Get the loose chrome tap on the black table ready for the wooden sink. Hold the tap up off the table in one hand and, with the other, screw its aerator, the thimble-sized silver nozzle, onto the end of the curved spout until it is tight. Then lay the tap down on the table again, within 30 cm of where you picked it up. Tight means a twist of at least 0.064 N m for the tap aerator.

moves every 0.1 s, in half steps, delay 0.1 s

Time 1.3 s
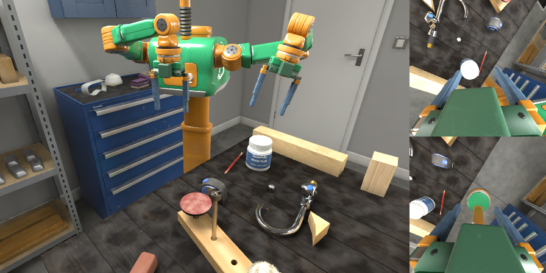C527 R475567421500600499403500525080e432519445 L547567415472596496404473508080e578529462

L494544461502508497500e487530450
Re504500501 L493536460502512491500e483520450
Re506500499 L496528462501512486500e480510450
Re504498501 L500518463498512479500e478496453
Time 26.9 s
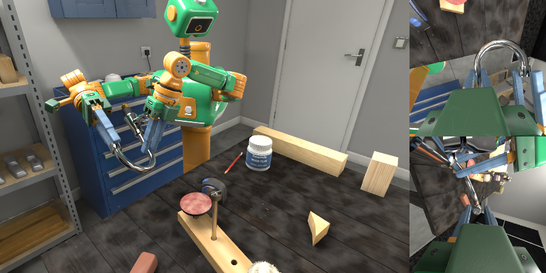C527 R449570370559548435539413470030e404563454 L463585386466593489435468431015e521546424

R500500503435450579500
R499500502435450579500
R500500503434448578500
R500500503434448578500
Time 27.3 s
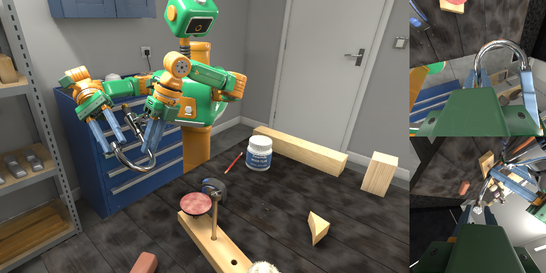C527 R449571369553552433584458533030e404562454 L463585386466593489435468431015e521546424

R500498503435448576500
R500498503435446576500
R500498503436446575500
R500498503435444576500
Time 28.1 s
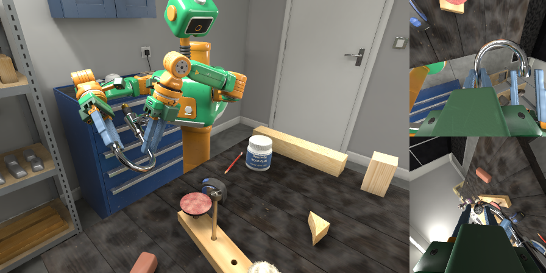C527 R449570369552547429512579561030e402564455 L463585386466593489435468431015e521546424

R502500504498498503500
hold
R500498503500500500488
hold
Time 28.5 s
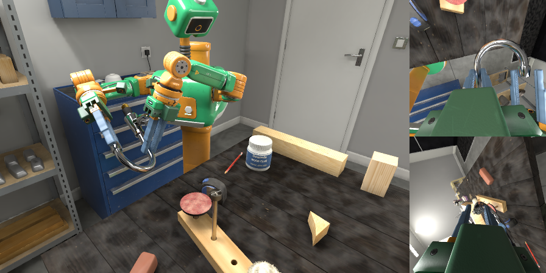C527 R449570369552547429507580559030e402564455 L463585386466593489435468431015e521546424

hold
R502498504498502499496
R502498504501502496500
R502498504512510484500
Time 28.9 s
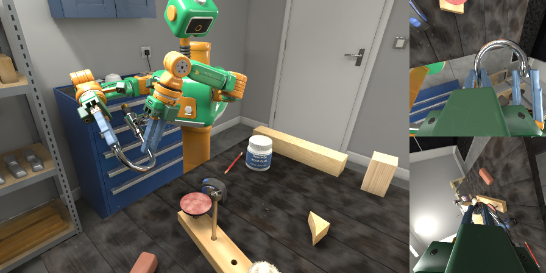C527 R449570369552547429508580559021e402564455 L463584386465593488435467431015e521546424

R500498503525522466500
R500498503541536446500
R500500503555548431500
R502498504561554423500
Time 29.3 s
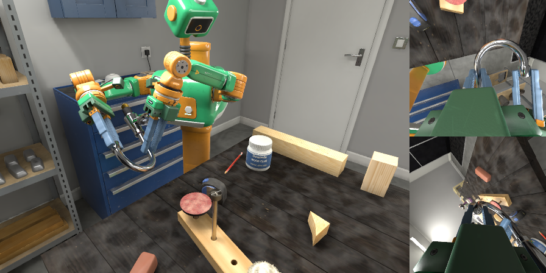C527 R449570369553547429542558570021e402564455 L463584386465593488435467431015e521546424

R502498504561554423500
R502498501561554423500
R500500503562554421500
R500500503562554421500
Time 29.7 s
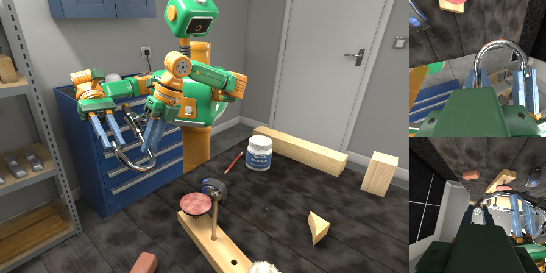C527 R449570369552547429583492556021e402565455 L463584386465593489436467431015e521546424

R500498503562554421500
R500498503561554423500
R500498503561554423500
R500500503562554421500
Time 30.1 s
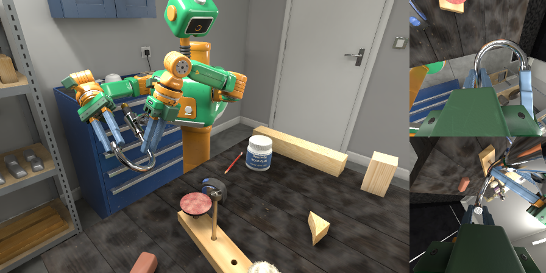C527 R449570369552547429571430507021e402565455 L463584386465593489436467431015e521546424

R500500503563554420500
R500500503562552424500
R500498503562552424500
R500498503563554423500
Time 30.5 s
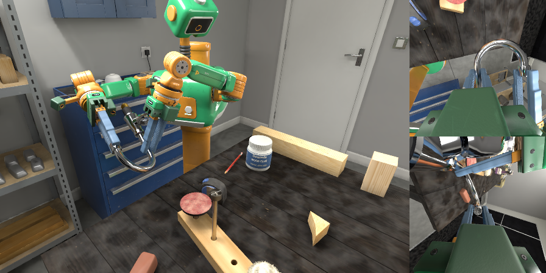C527 R449570369552547429514413453021e402565455 L463584386465593489436468431015e521546424

R500498503562552421500
R500500503562552421500
R500500503562554421500
R499500504565554421500
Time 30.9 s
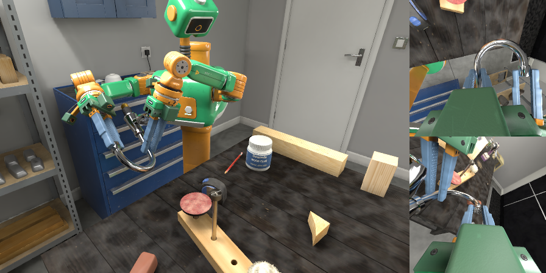C527 R449570369552547429448451430021e402565455 L463584386465593489436468430015e521546424

R499498504558550426500
R500498503538532453500
R502498504516510482500
hold
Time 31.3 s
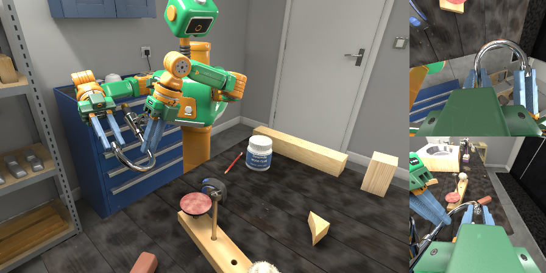C527 R449570369552547429418502442021e402565455 L463584386465593489436468431015e521546424

hold
R499500504499500502510
hold
R502500504
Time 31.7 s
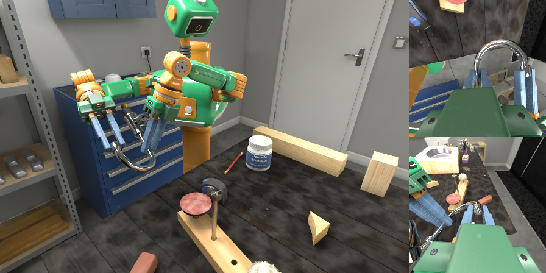C527 R449570369552547428418502443031e402565455 L463585386466593489435468431015e521546424

hold
R502500504499498502500
R502500504489490514500
R502500504476478532500
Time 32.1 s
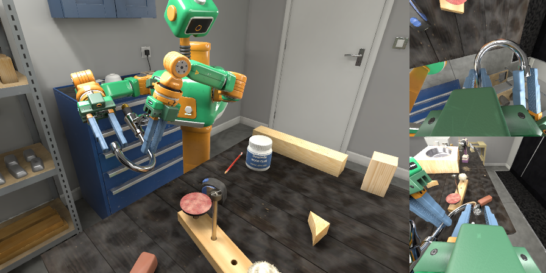C527 R449570369552547429419500441031e402565455 L463585386466593489435468431015e521546424

R502498504461466551500
R500498503449456564500
R502500504443452572500
R502500504442450574500
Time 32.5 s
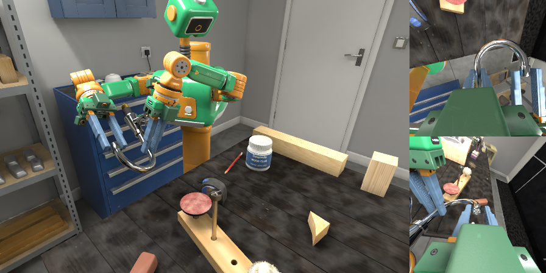C527 R449570369552547429446454430031e402565455 L463585386466593489435468431015e521546424

R501500506442450574500
R500498503442450574500
R500498503442452574500
R502498504442450574500
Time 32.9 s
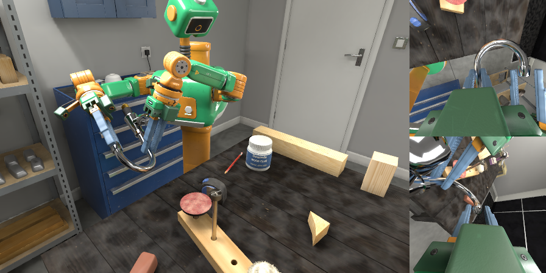C527 R449570369552547429508414449031e402565455 L463585386466593489435468431015e521546424

R502500504442450574500
R502500504442450574500
R502500504442452574500
R500500503442450574500
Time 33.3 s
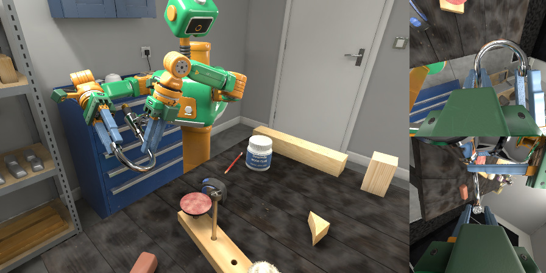C527 R449570369552547429564424497031e402565455 L463585386466593489435468431015e521546424

R500498503442450574500
R502498504442450574500
R502498504442450574500
R500500503442450574500
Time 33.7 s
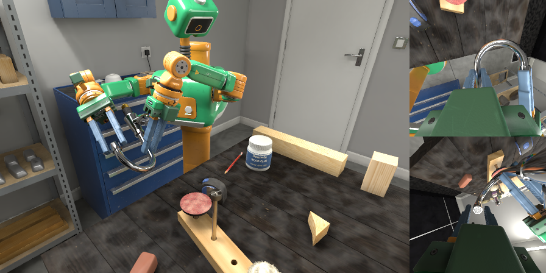C527 R449570369552547429585476547031e402565455 L463585386466593489435468431015e521546424

R502500504443452572500
R501500506442452574500
R501498506443450575500
R500498503443450575500
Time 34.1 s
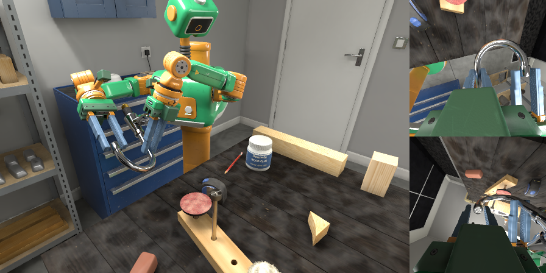C527 R449570369552547429564534569031e402565455 L463585386466593489435468431015e521546424

R502500504443450572500
R502500504445452569500
R500498503466470545500
R500498503487490518500
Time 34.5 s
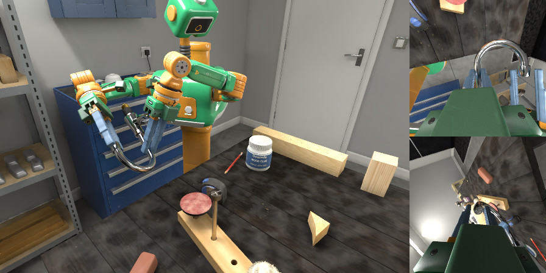C527 R449570369552547429502582557031e402565455 L463585386466593489435468431015e521546424

R502500504
hold
R502500504500500500497
hold
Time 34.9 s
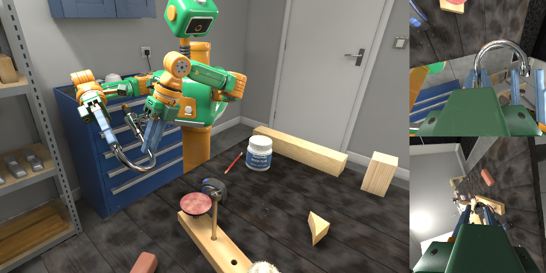C527 R449570369552547429499584555031e402565455 L463585386466593489435468431015e521546424

R502498504500500500497
hold
R500500503500500500497
hold
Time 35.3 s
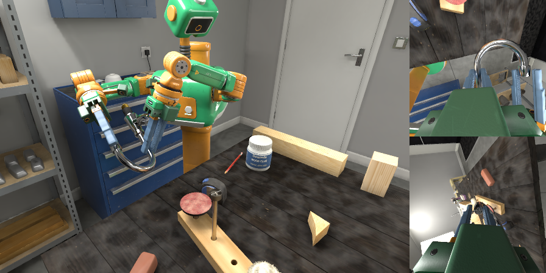C527 R449570369552547429499584555023e402565455 L463584386465593488435467431015e521546424

R500498503500500500497
R502498504
R502498504498500499497
hold
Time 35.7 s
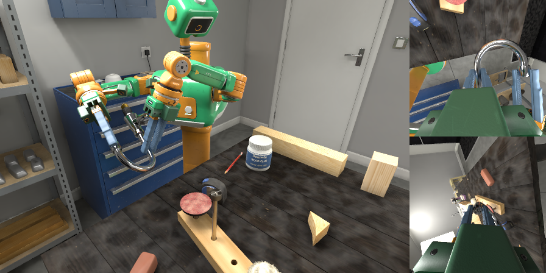C527 R449570369552548429499584555021e402565455 L463584386465593488436467431015e521546424

R500498503500500500497
L501498506
R502498504500500500497
hold
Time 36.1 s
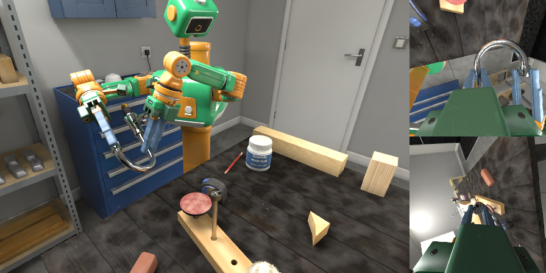C527 R449570369552548429499584555021e402565455 L463584386465593488436467431015e521546424

hold
hold
hold
R505498504
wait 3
R504498505512510484500
R504498505526522465500
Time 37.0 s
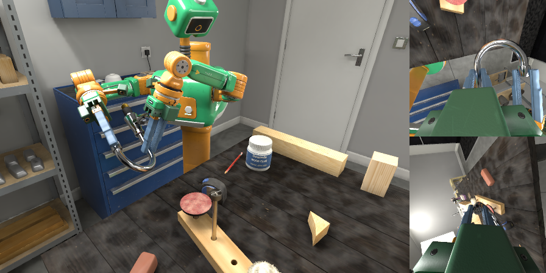C527 R449570369552548429504582557021e402564455 L463584386465593488436467431015e522546424

R504498505541536446500
R505498504553548430500
R505498504562554421500
R505500504563554420500
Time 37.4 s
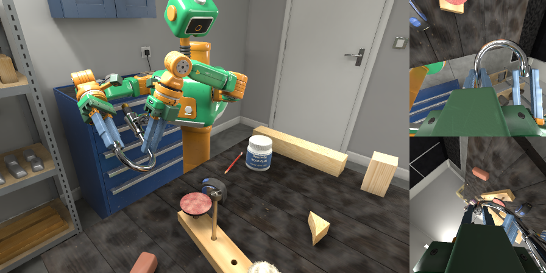C527 R449570369552547429555545570021e402565455 L463584386465593488436467431015e522546424

R504500505561554419500
R502498504560552420500
R502498504562554421500
R503498502562554421500
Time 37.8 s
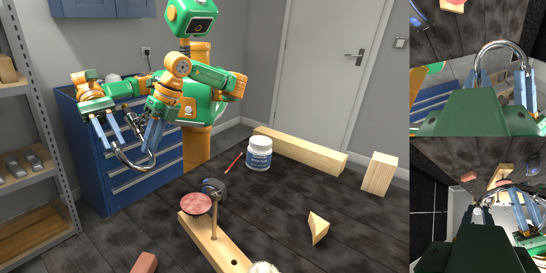C527 R449570369552547429585475546021e402565455 L463584386465593488436467431015e522546424

R505498504562554421500
R505498504562554421500
R502498504562554421500
R502500504562552421500
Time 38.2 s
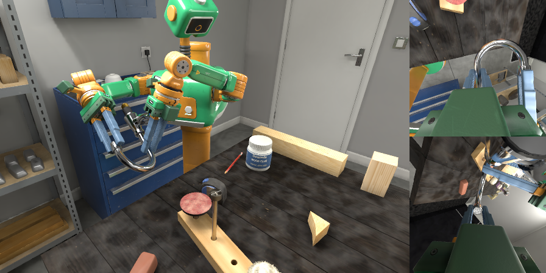C527 R449570369552547429561421492021e402565455 L463584386465593489436467431015e522546424

R502500504563554420500
R502498504563554420500
R502498504562554421500
R504498505562552421500e502490497
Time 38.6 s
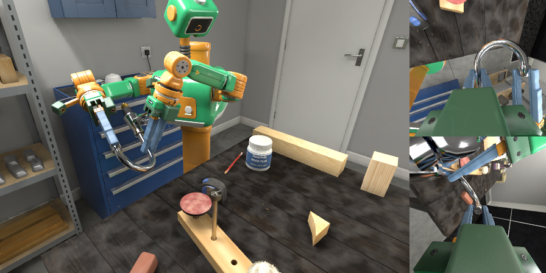C527 R449570369552547428497417444021e402565455 L463584386465593489436467431015e521546424

R502500504562552421500
R502500504562552421500
R502500504563552423500
R502498504560548427500
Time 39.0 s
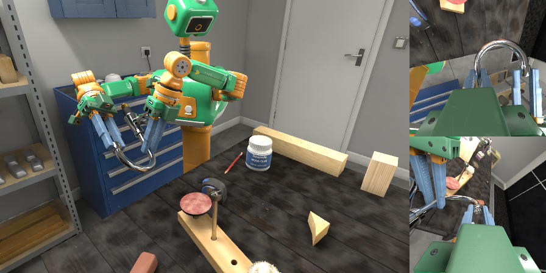C527 R449570369552547428435467431021e402565455 L463584386465593489436468431015e522546424

R504498505538532453500
hold
R502500504504502495500
hold
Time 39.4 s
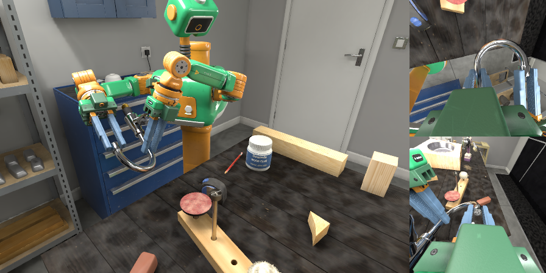C527 R449570369552547428422492438021e402564455 L463585386466593489435468431015e521546424

hold
R502500504501500498519
hold
hold
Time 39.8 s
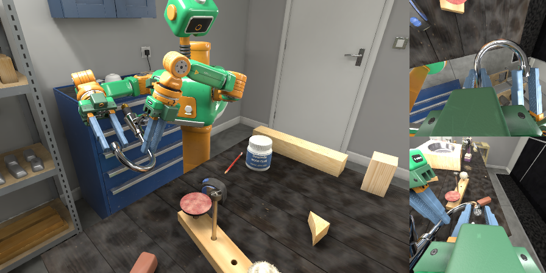C527 R449570369552547429422493438040e402564455 L463585386466593489435468431015e521546424

hold
R501498506
R497496510
R491490516
R479482524 L504498505
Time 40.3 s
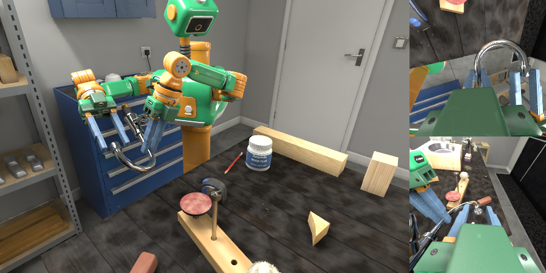C527 R448569370552547429422493438040e401564456 L463585386466593489435468431015e521546424

R469472532 L508498503500502500500
R459466534 L523498502498508499500
R457464530 L539498502496514495500
R466468522 L561500499493522492500
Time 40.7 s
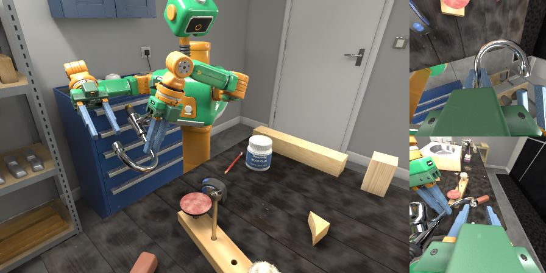C527 R440563376552547429422493438040e396562460 L467585386467594489430468436015e524546424

R479478514 L576500495493528490500
R491488508 L588502493491532488500
L590502493491532486500
L589502495491532486500
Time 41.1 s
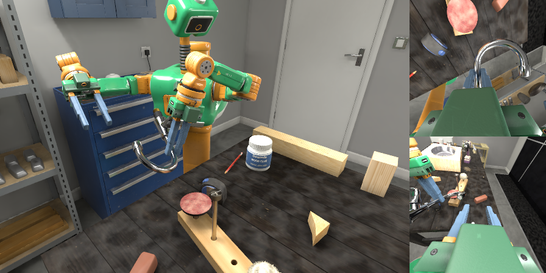C527 R437560378552547429422493438040e395561462 L484585383472595489415470456015e534548424

L586502495491532486500
L588502493491532486500
L588502493491532486500
L588500493491532486500
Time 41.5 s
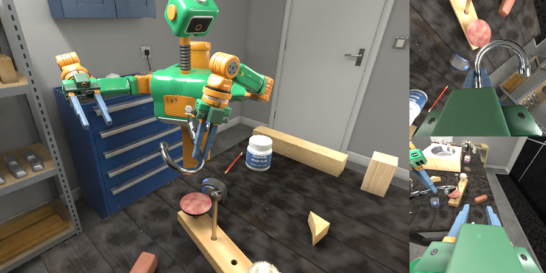C527 R437560378552547429422493438040e395561462 L502586381479597487405477480015e543549426

L588500493491532486500
L588500493491532486500
L588502493489532484500e528498519
L588502493489532484500
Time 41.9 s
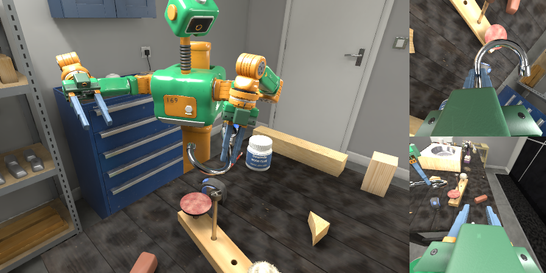C527 R437560378552547429422493438040e395561462 L521587378485598484401486507015e551550429

L586500492491532486500
L586498492491532486500
L584502491489532484500
L578508489489530484500
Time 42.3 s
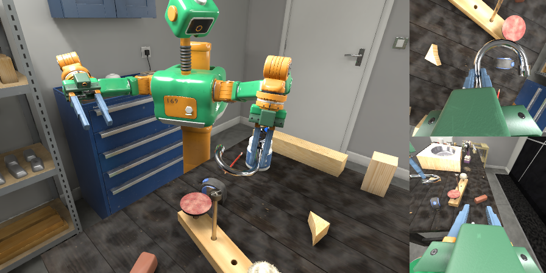C527 R437560378552547429422493438040e396561461 L539588375490597479405497532015e557552433

L568518486491528486500
L551534479492524487500
L533550472494520488500
L519564472494516491500
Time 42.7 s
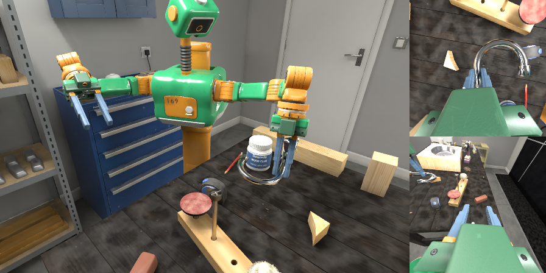C527 R437560378552547429422493438040e396561461 L550593371493597475412506548015e559554434

L511570476496514492500
L505570484498508493500
L500566493499504494500
L499558502
